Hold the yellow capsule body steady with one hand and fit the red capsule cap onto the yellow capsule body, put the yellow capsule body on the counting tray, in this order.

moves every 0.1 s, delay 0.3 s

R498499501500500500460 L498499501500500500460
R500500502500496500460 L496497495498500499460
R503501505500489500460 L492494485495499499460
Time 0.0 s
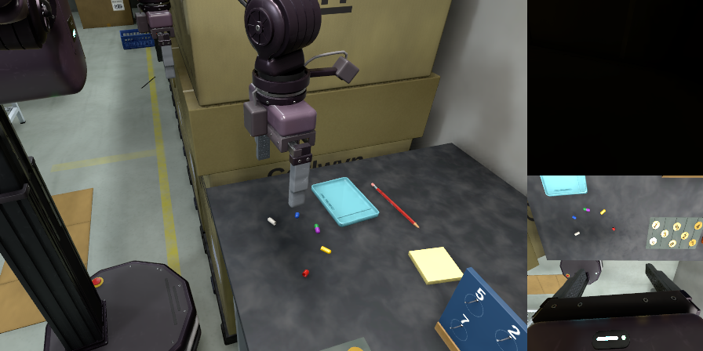C537 R503578354500600500537500407110e436481330 L440573456500600500537500407110e396460505

R505501507500485500500 L493489473490498498500
R507501508500483499500 L497484463486497496460
R507502508500482499460 L502480458484497495460
R506503508500481500460 L506478457482497495460
R507502508500481500460 L509476458482497494465
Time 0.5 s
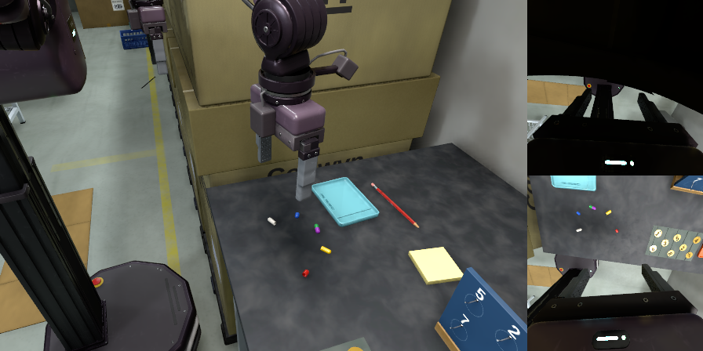C537 R506579356500600500556500417081e439480333 L438569444504599486540486409070e395461510

R507502508500481500468 L510476460483497493500e505505506
R507502508500481499500 L511475461483497492500e505504503
R507502508500482499500 L511474462483498491500e507505503
R506502508500482500500e512504507 L512475464484498490500e508505501
R507502508500481500500e512505506 L513475466484497489500e509505498
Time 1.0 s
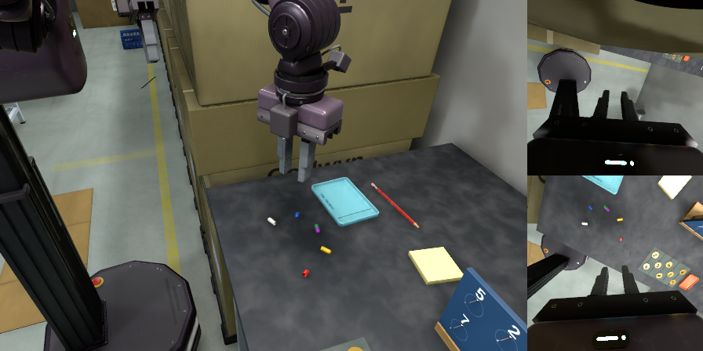C537 R511581361500600500584500446021e444478338 L445554419519586453540450423021e398464515

R507503508500481500500e511502508 L514476469485497488500e509504496
R507503508500482500500e511505506 L515477472486497488500e510503494
R506503508500482500500e511506505 L516478474487498487500e510503492
R506503508500481499500e510505506 L517480477488497485500
R506503508500481499500e510506505 L517483481489496485500
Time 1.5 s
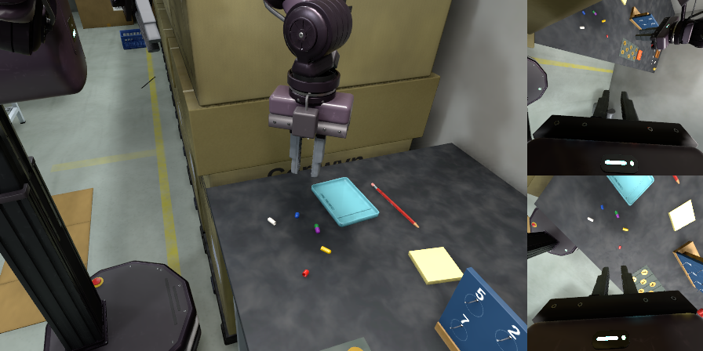C537 R515583365499600500597500476021e449480342 L453542403536567435531425441021e402466513

R506503507500482500500e511505507 L517484485490496484500
R507503508500482500500e511503510 L518487488492496483500
R507503509500481500500e510505507 L518489491493495483500
R507504508500481499500e510507506 L518491494494494483500
R506504507500482499500e510506507 L518494497495494483500
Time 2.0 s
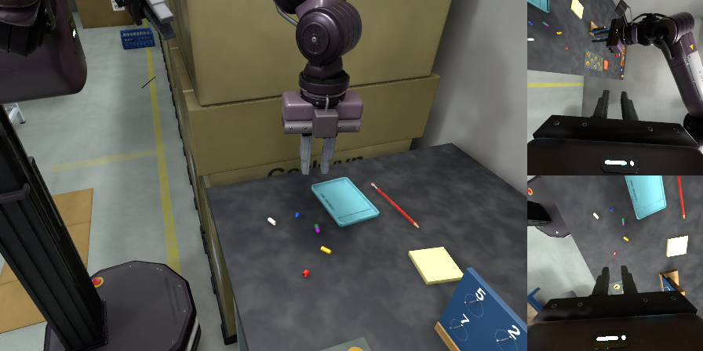C537 R520585370500600500599500516021e454482345 L465533391559536428507409460021e407467506

R505504507500482500500e510507506 L518496500496493484500
R505505507500482500500e510506507 L518497504497491484500
R506505507500482500500e510507507 L518498508497489484500
R506505507500481500500e510508506 L517498511498488486500
R505507506500481500500 L515498512498489489500
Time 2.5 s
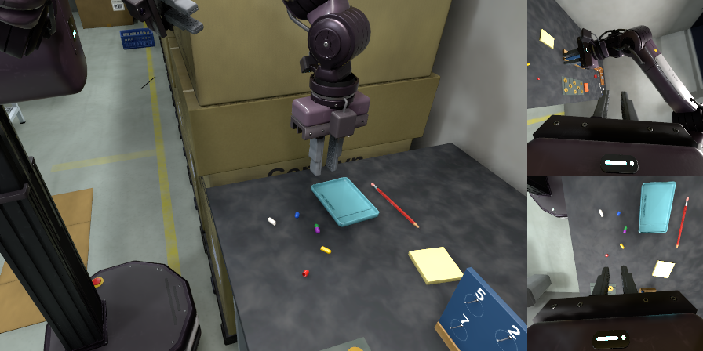C537 R524589373500600500587500549021e458485348 L476530391576510436483408466021e413469496

R504507506500481499500 L511498512498490493500
R502507505500483499500e507508504 L506497510499493497500
R501508504500485500500e507511501
R500506502500489500500 L498499501500499499500
hold
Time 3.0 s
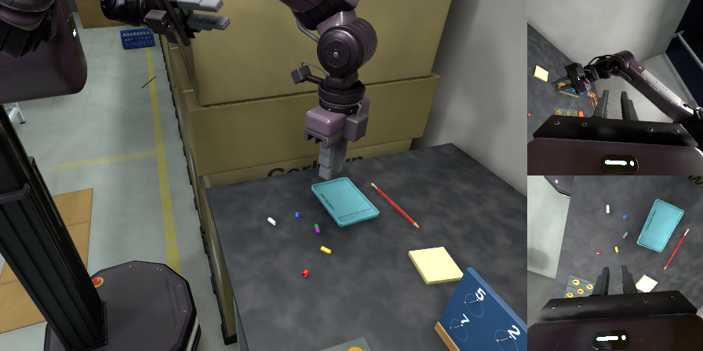C537 R527592376500600500567500575021e462488351 L483530396586497449476410465021e419475492

hold
hold
hold
hold
L498499501
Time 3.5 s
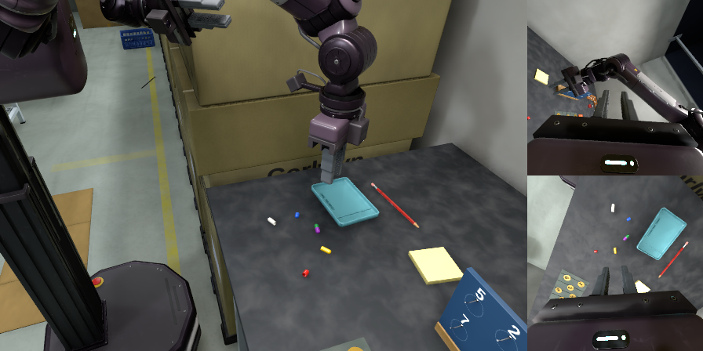C537 R528594376500600500559500581021e463489351 L483530396586496450475410464021e419475492

R497498501 L497498501
hold
L497499501
R498498500
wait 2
R498503501e502505502 L498503501e500504499
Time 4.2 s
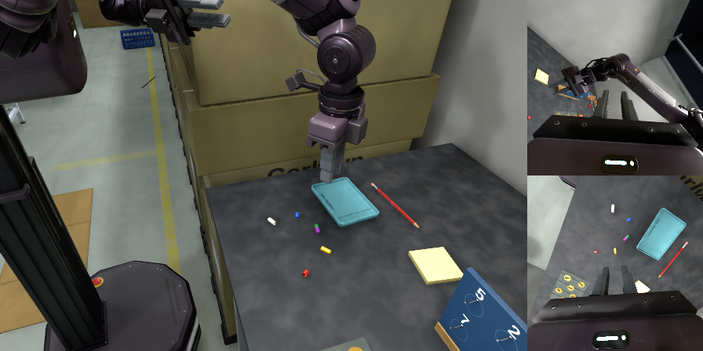C537 R527594376500600500559500581021e463489351 L483530397586496450475410464021e419475492

R498509501e502511502 L498509501e500510499
R498515501e502518502 L499515501e500516499
R499520500e502522502 L499520500e500519498
R499524500e503524502 L498524500e500521495
R499524500e503524502 L498525500e500520495
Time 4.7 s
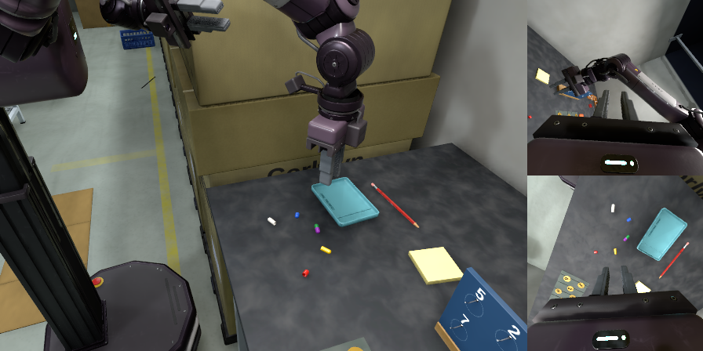C537 R527598377500600500559500581021e463493351 L483534397586496450475410464021e420479492

R498521501e503523502 L498522501e500520497
R498519501e502521502 L498519501e500519499
R498517501e502520502 L498517501e499519499
R499517501e502521502 L498518501e499519499
R499518500e502521502 L498518501e500520499
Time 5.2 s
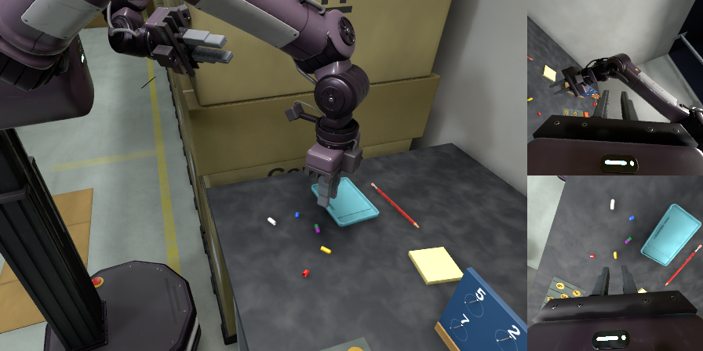C537 R527610376500600500559500581021e464505351 L483546397586496450475410464021e420491491

R498519500e502521502 L498519500e500519498
R498519501e502521502 L498519500e499519498
R499519501e502521502 L498519501e499520499
R499519500e502522502 L498519501e500520499
R498518500e502521502 L498519501e500519498
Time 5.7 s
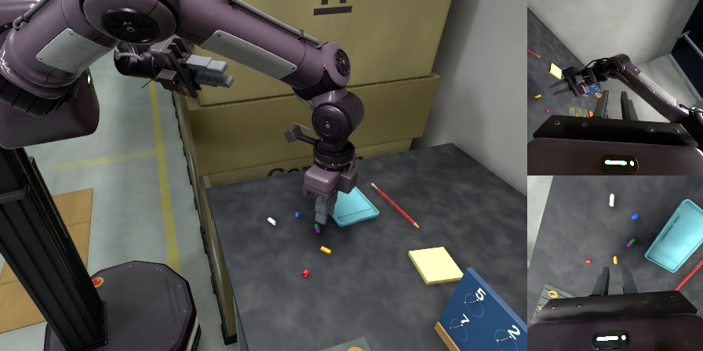C537 R527622377500600500559500581021e464516351 L483558397586496450475410464021e420502491

R498518500e501520502 L498518500e500519498
R499515501e501519502 L498515500e499519501
R499509501e500516502 L499509500e499516503
L499503501
L498500501
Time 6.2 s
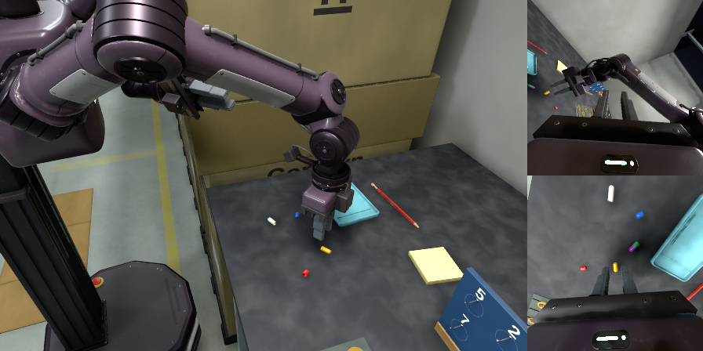C537 R527632376500600500559500581021e463527351 L483568397586496450475410464021e420513492

R498499500
hold
hold
R498507500
R498513500500499500495
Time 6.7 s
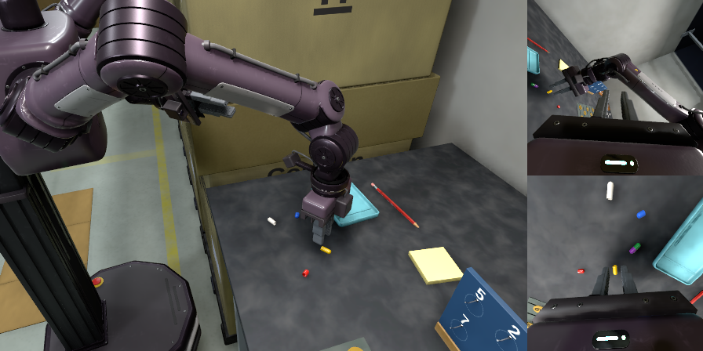C537 R527634377500600500559500581021e463529351 L483570397586496450475410464021e420515492

R498514500
R499512500
R499508500
R498505500
hold
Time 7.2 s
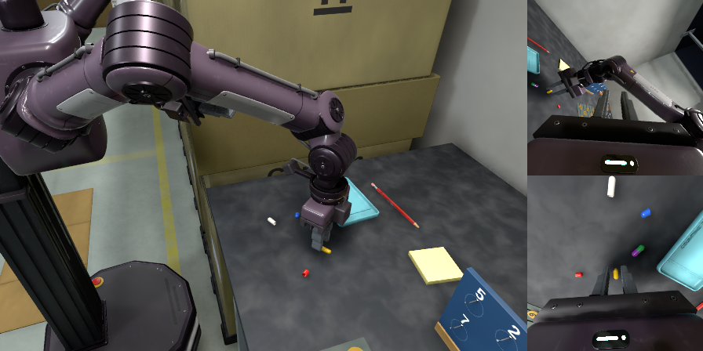C537 R527640376500600500558500581021e465531351 L483570397586496450475410464021e420515492

hold
R499499501500500500495
hold
R499499500500500499497
hold
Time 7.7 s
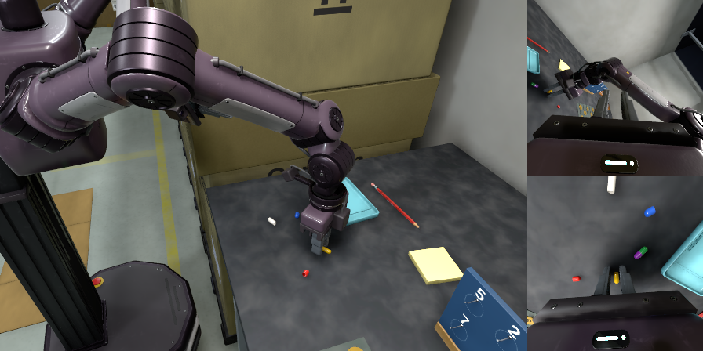C537 R527641376500600500558500581011e465532351 L483570397586496450475410464021e420515492

R498498500500501500500
R497491502501502500500
R496482503502504500497
R492474506503509501500
R488468508504514502500
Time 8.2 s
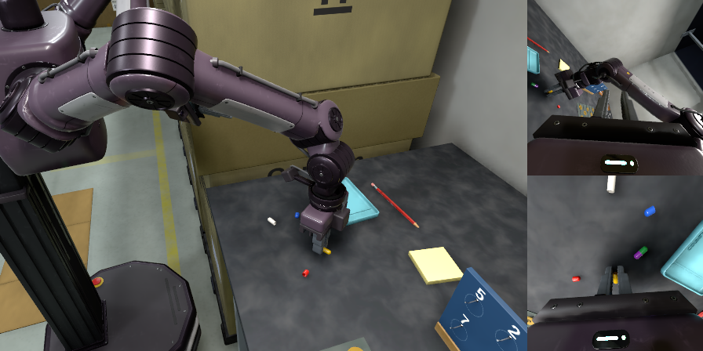C537 R527641376500600500559500581009e464532350 L483570397586496450475410464021e420515492

R487466510505517502500
R486466511506518502500
R485466511506517502500
R484466512506517503500
R483467512506518503500
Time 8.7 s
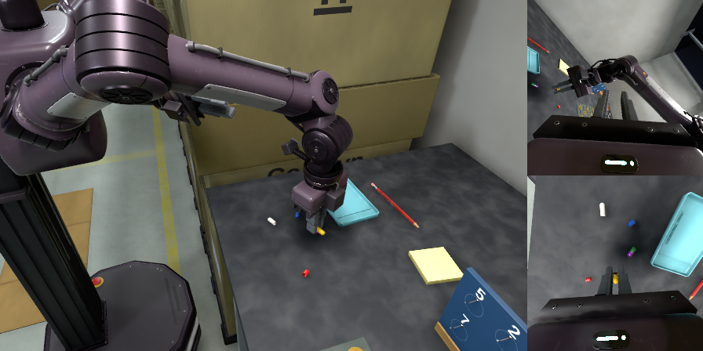C537 R522625380499600508576496564008e457527343 L483570397586496450475410464021e419515492

R483467512506518502500
R484467512505517502500
R483467512505517503500
R483468513506517502500e486498491
R483468513506517502500e484496492
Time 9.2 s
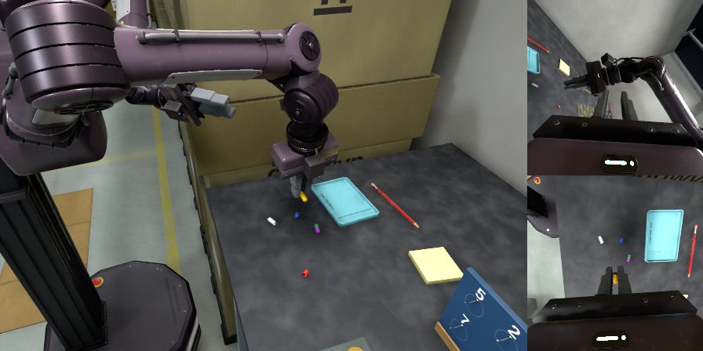C537 R514607386500598520594493534008e448527334 L483570397586496450475410464021e419515492

R482467512506517502500e483493494
R482468512506517502500e484494494
R482468513506517502500e484494495
R482469513506517503500e484496495
R482469513506517503500e483495496
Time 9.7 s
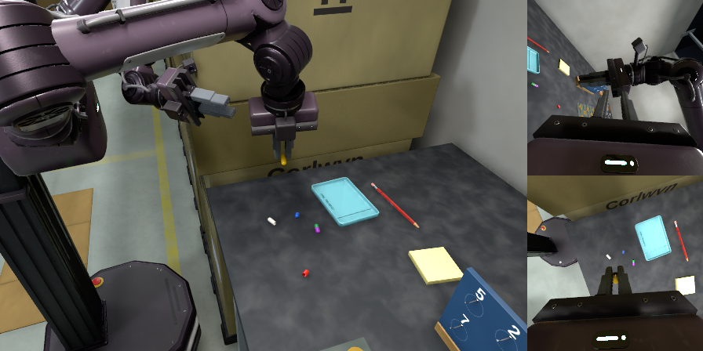C537 R504587394506595531600495497008e438525328 L483570397586496450475410464021e419515492

R481470512506517502500e484497495
R481472511505516502500
R482476510505515502500e489501495
R485486507504511501500e490501496
R489495504502507501500e493502496
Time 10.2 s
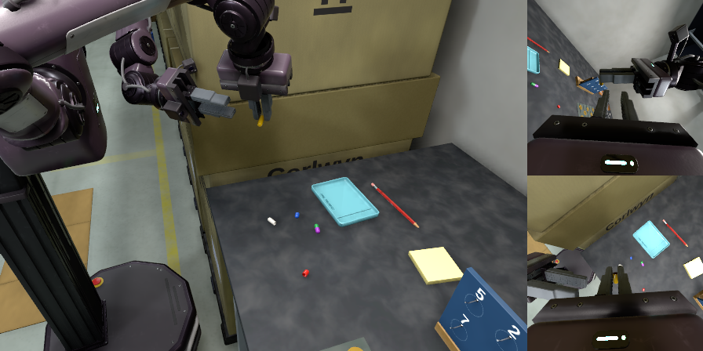C537 R495572400513592538594500467008e428523324 L483570397586496450475410464021e419515492

R494499502e497502498
hold
hold
hold
hold
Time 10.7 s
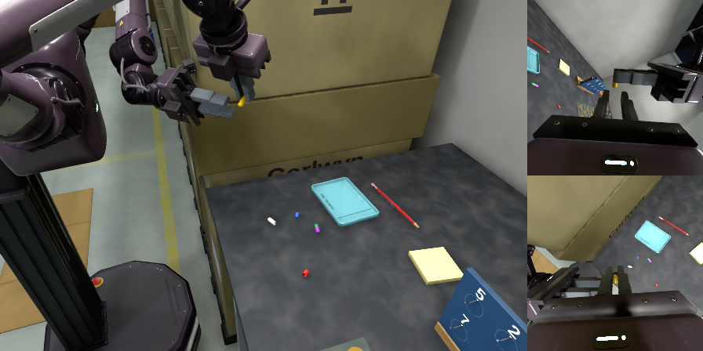C537 R490567402517590540588504453008e425524323 L483570397586496450475410464021e419515492

L502498502500501500500
L507497503500501501500
L508497501500501501500
L507498499500501500495
L505499498
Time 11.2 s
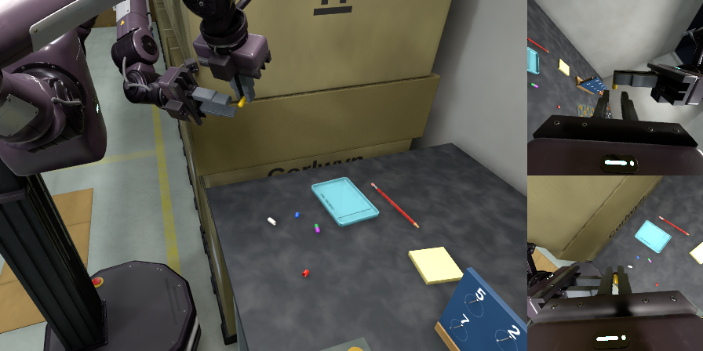C537 R490567402516590540589504454008e425524323 L485569397586497449476410465021e418514492

L502499498
hold
L499499501
L499499501500500500495
hold
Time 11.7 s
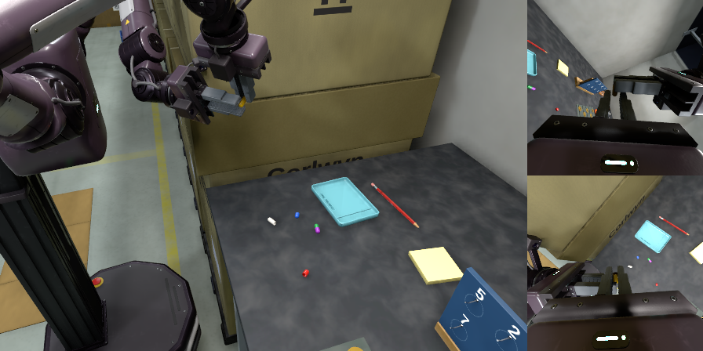C537 R490567402516590540589504454008e425524323 L487569396586497448475410465016e417513490

L498499501500500500497
hold
hold
hold
R499499500500500500506 L498499501500500500497
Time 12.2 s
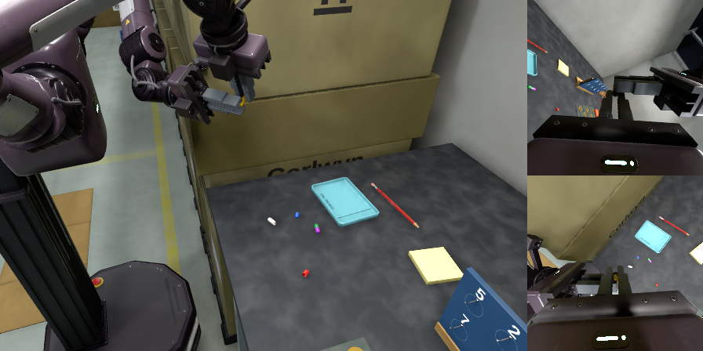C537 R490567402516590540589505454008e425524323 L488569396586497448476410464009e417513490

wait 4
R498499501
R499494502
R501485505
R505478506500500500506
R509474505
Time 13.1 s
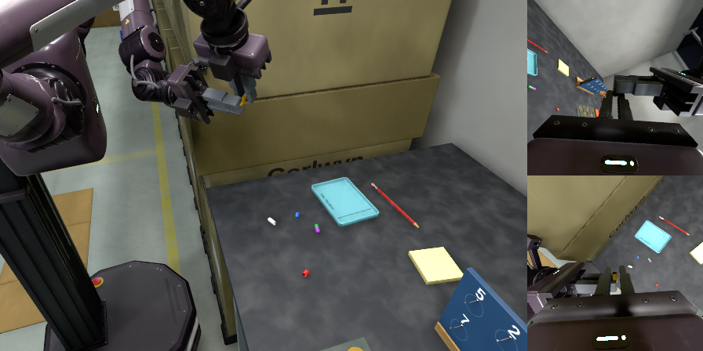C537 R490566402516590540589505454014e424523323 L488569396586497448476410464009e417513490

R513489497499501500500
R516517484498502500500
R517537474497502500500
R516543472497502501500
R514543474497502501500
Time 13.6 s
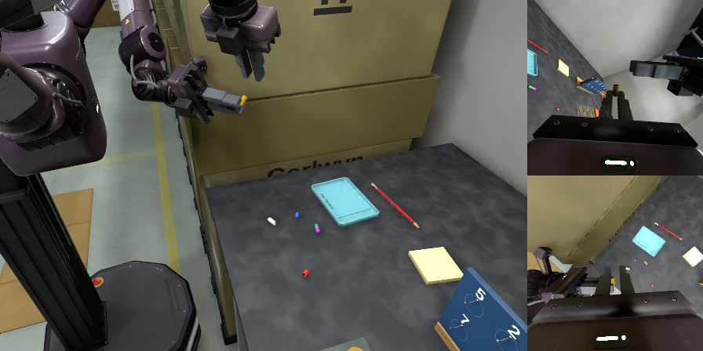C537 R496561401517591538588504452020e425518328 L487569397586497448476410465009e417513490

R513542475497502500500
R512542475497502500500
R512543475496502501500
R513544475496502501500 L499499500
R513544475497502500500
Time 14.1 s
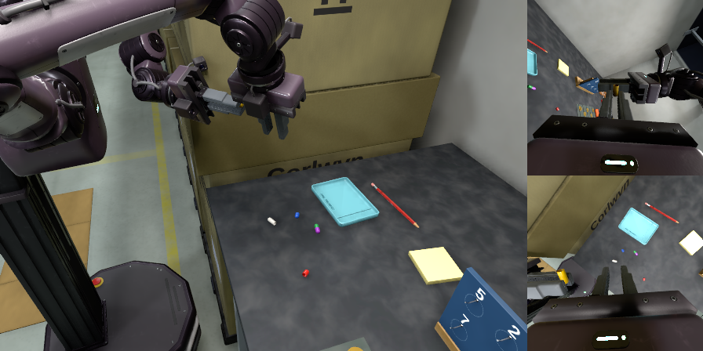C537 R506586385516593533586503449020e429527322 L487569396586497448476410464009e417513490

R512544476497502500500
R511544476497502501500
R510543477497502501500
R510541478497502500500e513509502
R509537482497502500500
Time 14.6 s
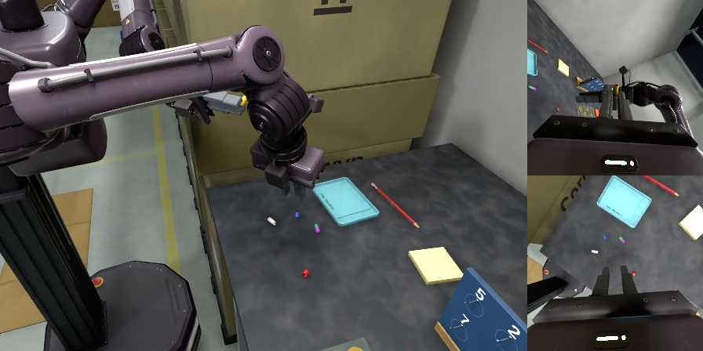C537 R513612371515595527584502446020e435535320 L488569396586497448476410464009e417513490

R506531486497501500500
R503523490498501500500
R501515494
R500508498
hold
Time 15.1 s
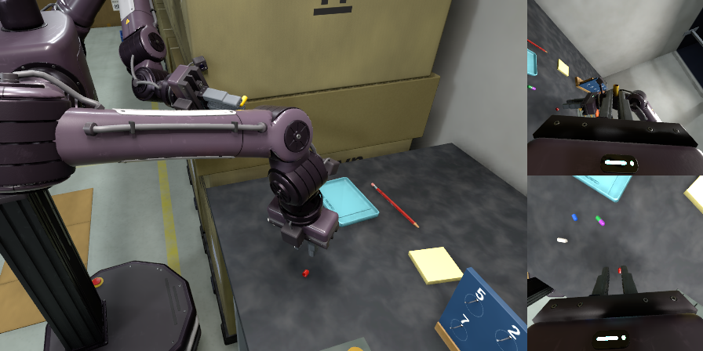C537 R518630362514596522583501444020e441540321 L488569396586497448476410464009e417512490

hold
hold
R498499500
hold
hold
R498505500
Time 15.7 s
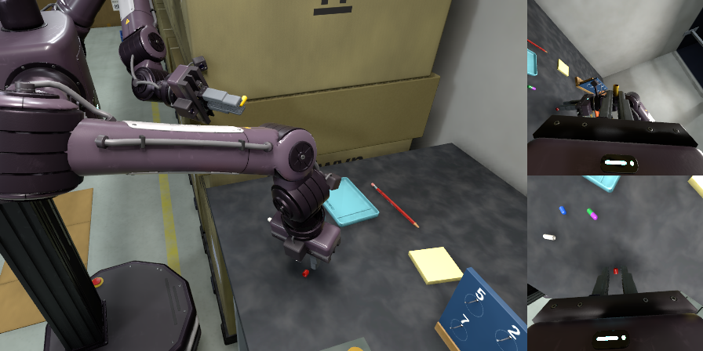C537 R519634361515596522583500444020e441541321 L488569396586497448476410464009e417512490

R498511500499501500495
R499513500
R499511501
R498508501
R498504500
R498501500
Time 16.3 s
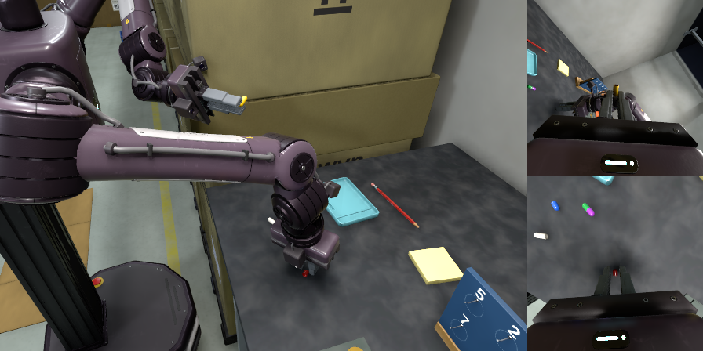C537 R519639361514597521582500443015e443543321 L488569396586497448476410464009e417512490

hold
hold
R499499500500500500495
hold
hold
hold
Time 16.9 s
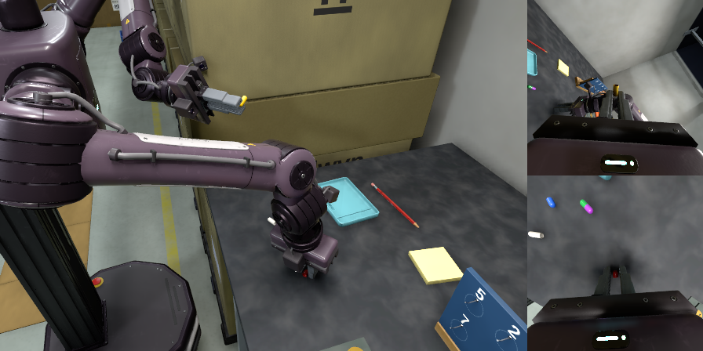C537 R519641361515597521582500443015e443543321 L488569396586497448476410464009e417512490

R498498501500500499497
hold
R498497500500500500497
R497491502501500501500
R496481505502500502500
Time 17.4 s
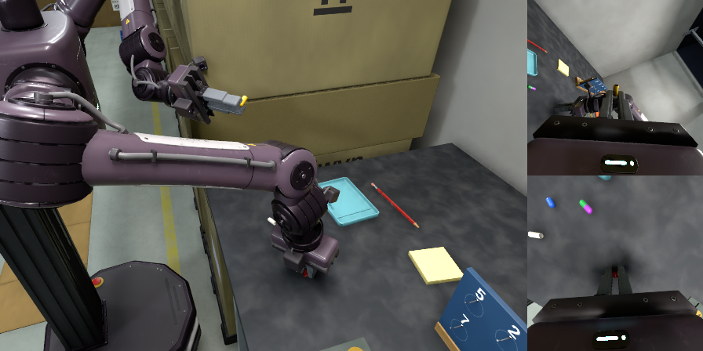C537 R519641361515597521582500443009e443544321 L488569396586497448476410464009e417512490

R493470512505499506500
R490462519508498509500
R487458525509498511500
R486456527510498512500
R485456529511498512500
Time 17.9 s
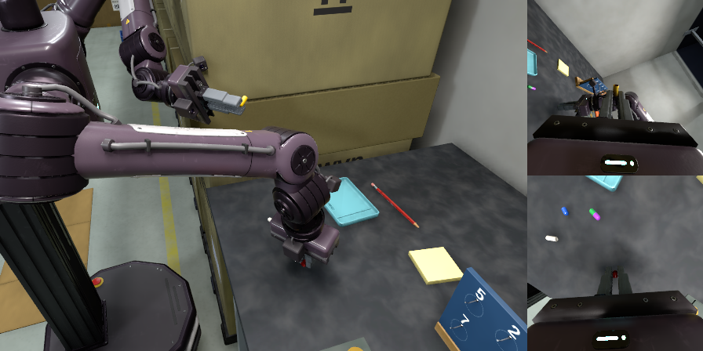C537 R517631365508596527582508444009e443539322 L488569396586497448476410464009e417512490

R485456530511498513500
R484457530511497513500
R485456530511497512500
R484456530511498512500
R483457530511498512500
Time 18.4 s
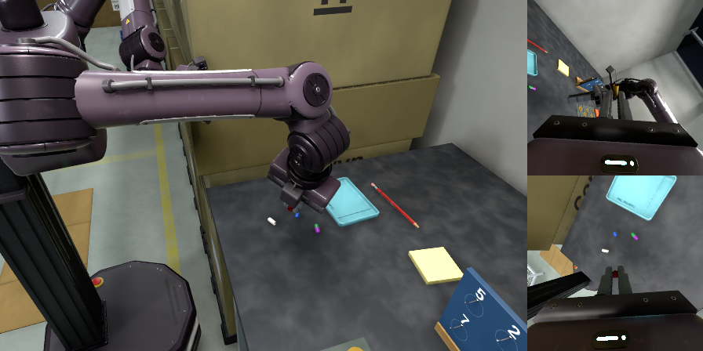C537 R510607380486588545579537452009e445530329 L488569396586497448476410464009e417512490

R483457530511498512500
R483457530511498512500
R483459528510497512500
R483463525510497511500
R483469519508498509500
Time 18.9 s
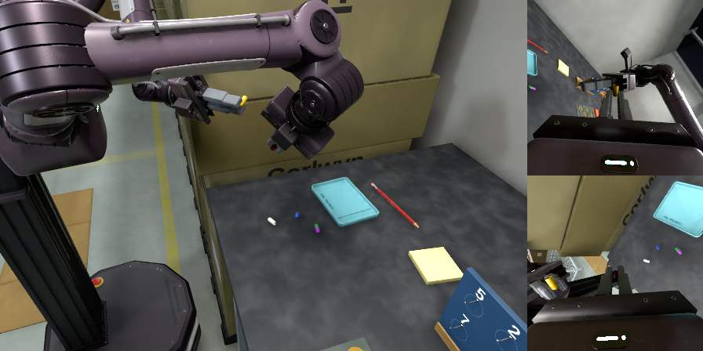C537 R500581398463570562568565467009e447525335 L488569396586497448476410464009e417512490

R484476512506499507500
R487487504504500504500
R491496498503500502500
R495500497
hold
